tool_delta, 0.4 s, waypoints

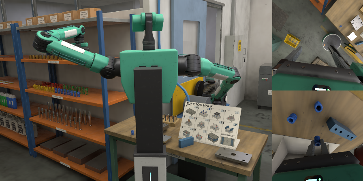R 641 694 1801, -4 92 -39, 99 0 -10, 21. L -403 131 1686, 0 100 0, 100 0 -10, 110. Base. Camera 773, -1 22 98, 100 4 0

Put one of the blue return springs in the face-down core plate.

R550363469500500500480 L500499500 B500500500
